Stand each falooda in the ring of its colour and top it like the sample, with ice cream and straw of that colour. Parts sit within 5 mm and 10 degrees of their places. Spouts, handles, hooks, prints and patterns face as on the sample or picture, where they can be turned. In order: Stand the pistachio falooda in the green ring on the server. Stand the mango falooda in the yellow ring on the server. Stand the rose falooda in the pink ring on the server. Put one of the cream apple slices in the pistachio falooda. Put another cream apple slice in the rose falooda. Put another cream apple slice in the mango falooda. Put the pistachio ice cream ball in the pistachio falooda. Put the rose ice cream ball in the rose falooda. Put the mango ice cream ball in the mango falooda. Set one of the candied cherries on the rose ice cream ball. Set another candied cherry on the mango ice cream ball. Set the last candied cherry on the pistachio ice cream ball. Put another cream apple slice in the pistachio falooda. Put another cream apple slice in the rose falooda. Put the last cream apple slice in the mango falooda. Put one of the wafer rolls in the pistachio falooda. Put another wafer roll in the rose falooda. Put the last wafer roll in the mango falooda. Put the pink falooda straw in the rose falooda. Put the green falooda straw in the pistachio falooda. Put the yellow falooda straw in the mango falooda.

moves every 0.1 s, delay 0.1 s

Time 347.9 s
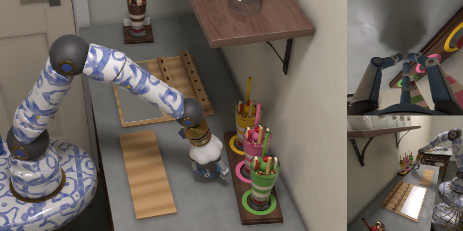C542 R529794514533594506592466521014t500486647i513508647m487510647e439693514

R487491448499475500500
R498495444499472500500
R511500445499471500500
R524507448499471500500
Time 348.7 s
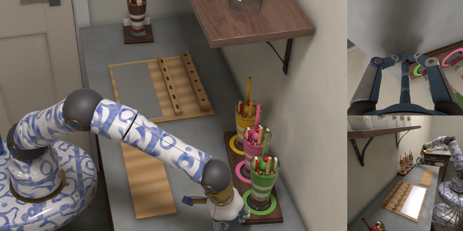C542 R537796473522595525556467576014t500486647i513508647m487508647e449709485

R512505500
R506502503
R502501502
hold
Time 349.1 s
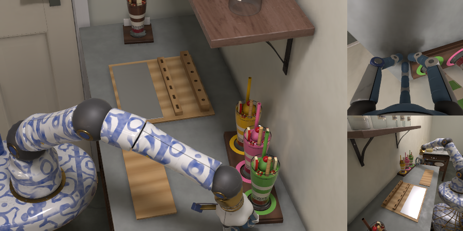C542 R541798473522595524554468577014t500486647i513508647m487508647e454714483

hold
hold
R503501503
R506502506
R506502506
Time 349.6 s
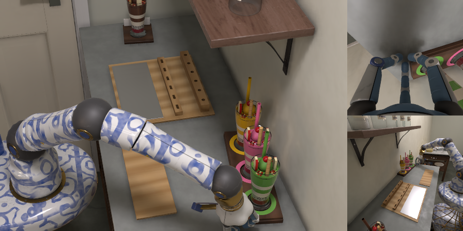C542 R542798473522595524554468577014t500486647i513508647m487508647e454714483

R504501505
R503500505
R503500505i499500500
R502500505
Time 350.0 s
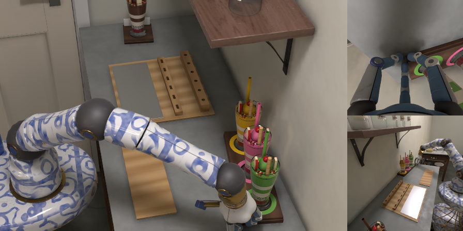C542 R544798475522595524555468577013t500486647i513507647m487506647e456715484

R502500505
R502500505i499502500m502503500
hold
Ri499503500
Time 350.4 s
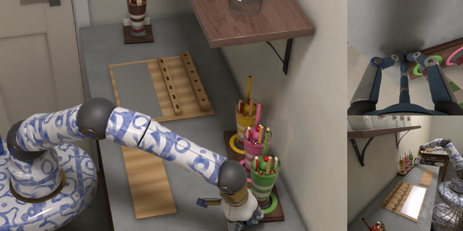C542 R545798477522595524555468577013t500486647i513505646m486505646e456715485

Ri499503500m503504500
Rm503504500
hold
Rm503503500
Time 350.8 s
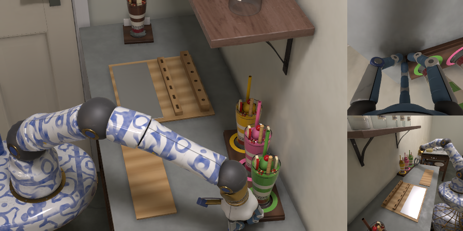C542 R545798477522595524555468577014t500486647i513507647m486507647e456715485

R500500501m504503500
Rt500498500i500502500m502504499
R498500497t500494500i504504500m498506499
R496500493
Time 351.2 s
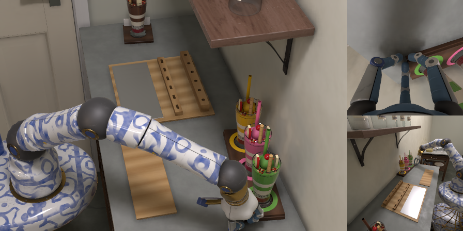C542 R545798477522595524555468577014t500485647i513508647m487508647e457715485

R494498490i504502500m496502500
R493496490t500499500i502499500m497498500
R493495491
R495495492m499498500
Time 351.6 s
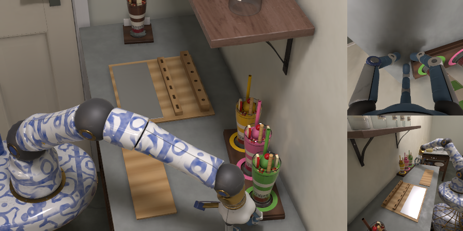C542 R543798474522595524554468577024t500480647i517511647m484512646e455715483

R497497495
hold
hold
hold
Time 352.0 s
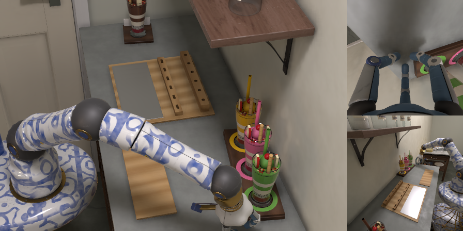C542 R541797472522595524554468577024t500480647i518510647m483510646e454714483

hold
hold
R497500503500504500500t500505500i495497500m504497500
R494500507500510499500
R492500510500513498500t500505500
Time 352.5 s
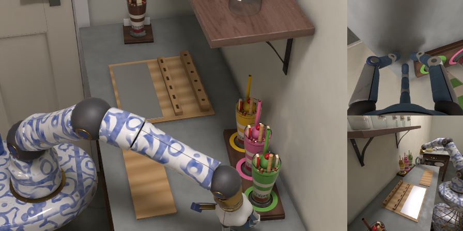C542 R541797472522595523556468576023t500481647i517510647m483510646e453713483

R492500511500514498500t500505498i494496497m506497497
R493500512499514499500t500501500i499500500m501499500
R494500513499514500500
R496501514499515500500i502501501
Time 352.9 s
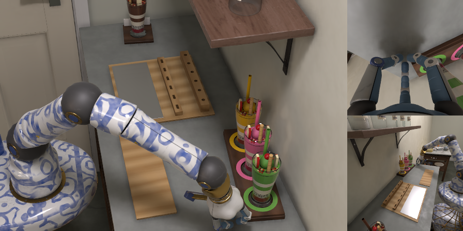C542 R538797476530594518570466563009t500487646i511506646m489506645e448706489

R498501514499515499500
R498501515499514499500
R498501514499514500500
R499501514499514500500
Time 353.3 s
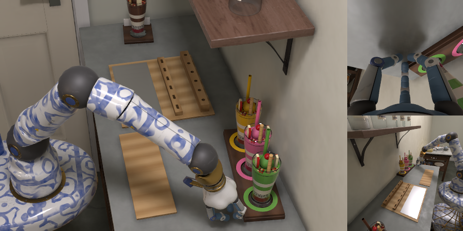C542 R537797483534594509582466546013t500486647i513507647m487507646e446701496

R500501513499513500500
R504502510499510500500
R509502506499507500500
R509501502499504500500
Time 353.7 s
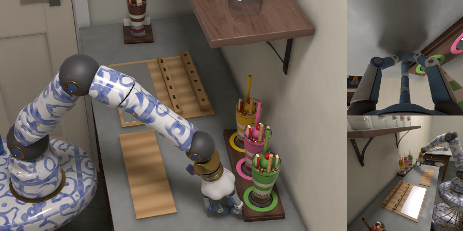C542 R537798488535593502589466531013t500486647i513507647m487507646e446699504

R506500500
R505500499
R505500499
R504500498
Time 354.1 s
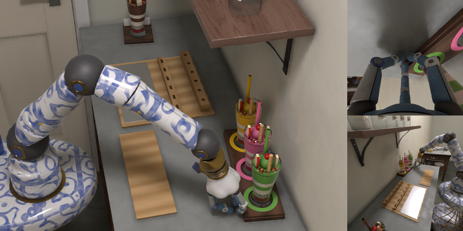C542 R540798488535594500590466528013t500486647i513507647m487507646e449700505

R504499498
R505499498m500501500
R505500499
R505500499m499503501
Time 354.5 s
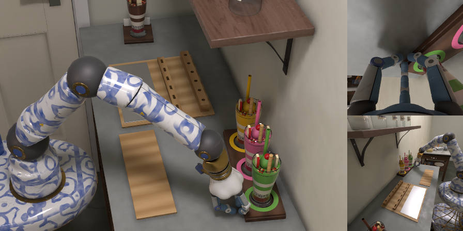C542 R542798487535594499590466528012t500486647i513507647m488505646e450701504

R505500499
R504500499m498505502
R503500499m497506503
Ri499503500m496507503
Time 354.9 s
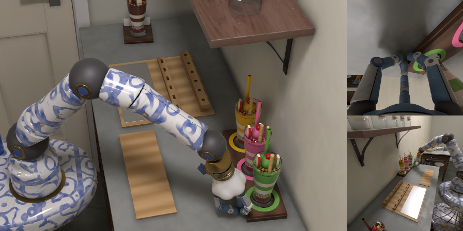C542 R544798487535594500590466528010t500486647i513505646m490504645e451702504

Rm496507503
Rm495508503
Ri499503501m495508504
Ri498504501m494509504
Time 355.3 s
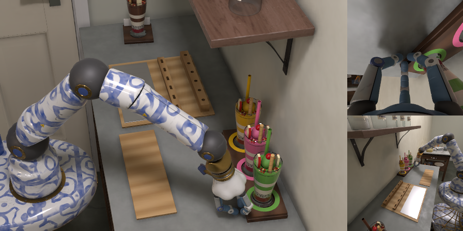C542 R544798487535594499590466528010t500486647i513506646m490504645e451702504

Rm494510504
Rm494509504
R498500501m494509503
R493499502m493509503
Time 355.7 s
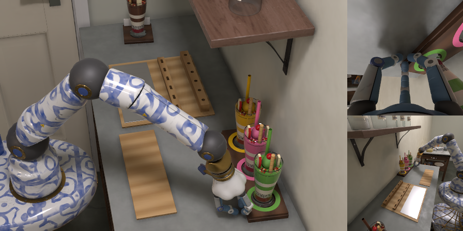C542 R544798487535594499590466528012t500486647i511508647m489507647e451702504

R489497501i501500500
R489495500i501498500
R493496500m502496499
R497498500m504494498
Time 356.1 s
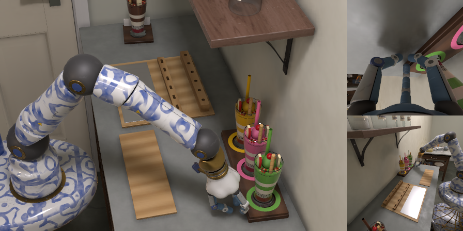C542 R540797487536593499590466528018t500486647i512509647m483514649e448699505

Rm505493498
Rm503496498
hold
R497498502
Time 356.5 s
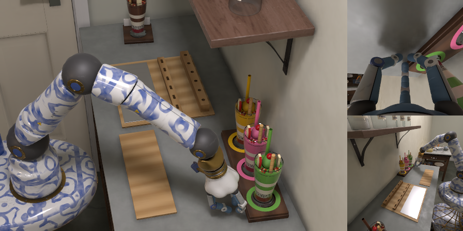C542 R539796487536593499590466528013t500485647i512508647m487508647e447699505

R493495506
R488492517500502500500
R485492530501505501500
R481491544501511501500
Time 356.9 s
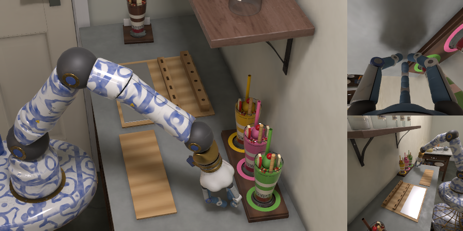C542 R536795491536593499590466527013t500485647i512508647m487507646e444697507

R478489552502518501500
R476485555502522501500
R476484555503524501500
R482487557503524500500
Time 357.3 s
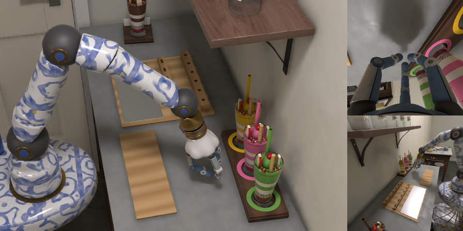C542 R526788515534594492594466499013t500485647i512508647m487507646e435690520

R489493560503525500500
R499502561503526500500
R507510560503525499500
R514516558503523499500
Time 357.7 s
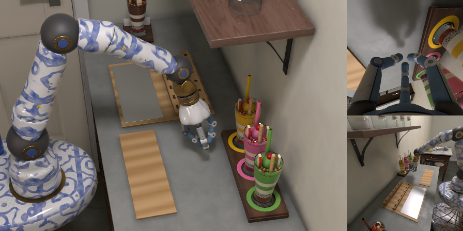C542 R523787541531594484586465463013t500485647i512508647m487507646e432690532

R517519556503520499500
R516518546502513499500
R514515533501507499500
R512510517
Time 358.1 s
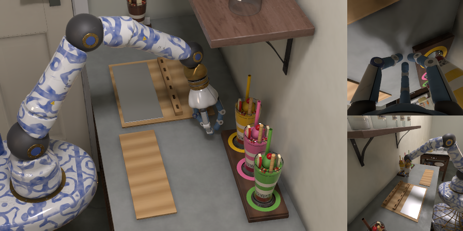C542 R529794563527594479574466442013t500485647i512508647m487507646e443699547

R509507505
R506503499
R503501498
hold
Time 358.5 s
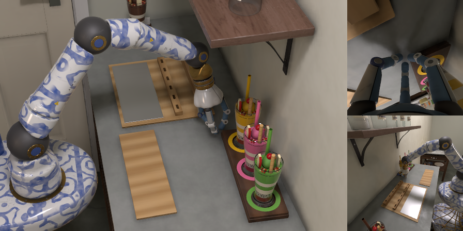C542 R533797566527594479573466441013t500485647i512508647m487507646e448703550

hold
hold
R503501497
R506502495
R506501495
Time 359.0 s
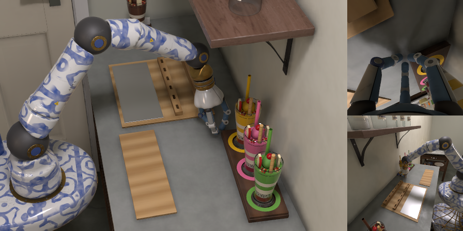C542 R534797565528594479573466441013t500485647i512508647m487507646e448704550

R503500496
R502500496
R502500496i500501500
R502500497i500502500
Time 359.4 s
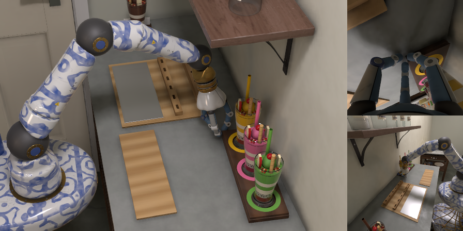C542 R535798563528594480573466441013t500485647i513505647m487507646e449704549

R501500498i500503500
Ri499504500
Ri499505500
hold
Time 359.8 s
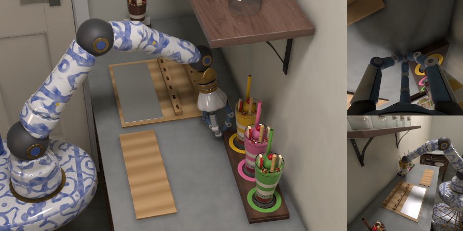C542 R536798563528594480573466441013t500486647i513505646m487507646e449704549

R500500499i499505500
hold
Ri498504500
Rt500499500i499504500
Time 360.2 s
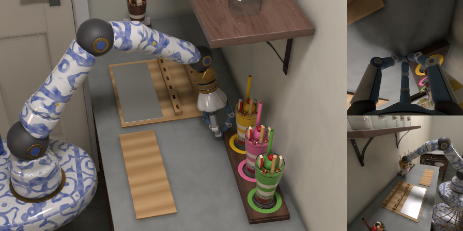C542 R536798562528594479573466441013t500486647i514507646m487507646e449704549

R499499502t500493500i504507500m494503500
R497499505i507508500m494504500
R494498507t500494500i507505500
R492496507i504499500
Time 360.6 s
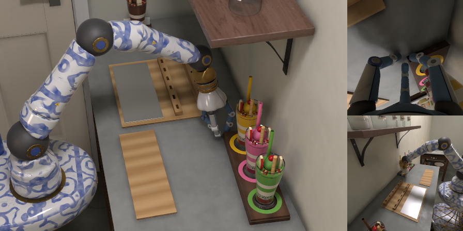C542 R535798563528594479573466441023t500481647i516513646m484509646e449704549

R492494505
R492494504i500497500
R494496503
hold
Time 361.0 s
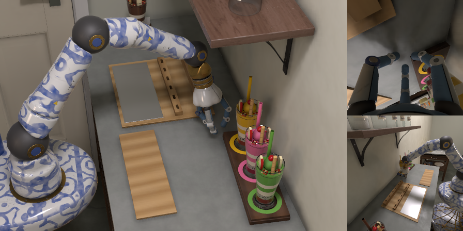C542 R532796566528594480573465441029t500478647i520512646m481511646e446702550

R500500500
hold
Rt500499500m499500500
R497495499t500494500i505503500m494503500
R491488499t500488500i510506500m489506500
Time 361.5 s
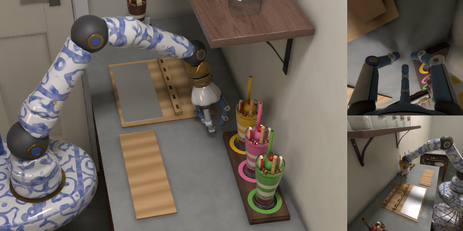C542 R531795566528594479573466441028t500478647i520511646m481511646e446702550

R485481498t500487500i512507500m488507500
R480476497
R475473496t500495500
R469471494
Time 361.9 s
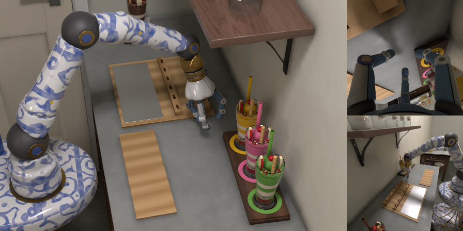C542 R527789566528594480573465441051t500466647i529517646m471517646e439697547

R467469493
R466469493
R467471493
R468472494
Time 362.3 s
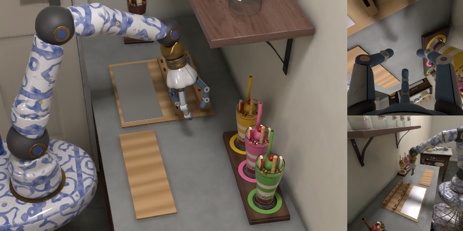C542 R511775563528594480573465441058t500463647i532519646m468518646e425689539

R475477495
R483484497
R491492498
R496497499
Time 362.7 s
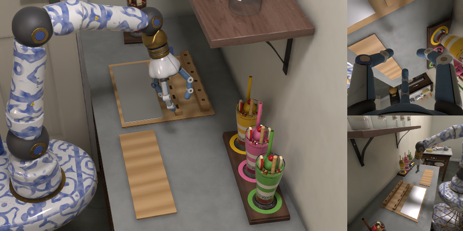C542 R500765561528594480573466441058t500463647i532519646m468518646e415685532

hold
hold
hold
hold
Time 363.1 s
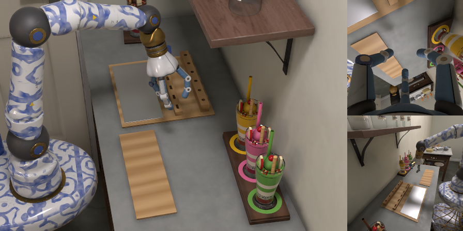C542 R499764560528594480573466441058t500463647i532519646m468518646e415685531

hold
hold
hold
hold
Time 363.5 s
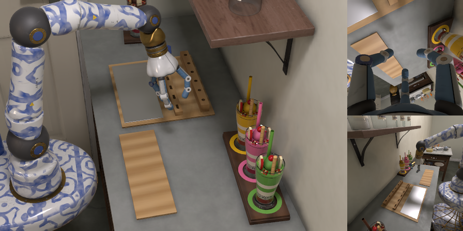C542 R499764560528594480573466441058t500463647i532519646m468518646e415685531

hold
hold
hold
hold
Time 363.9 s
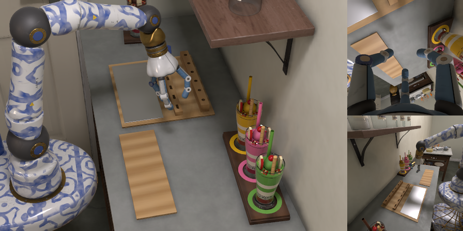C542 R499764560528594480573466441058t500463647i532519646m468518646e415685531

done
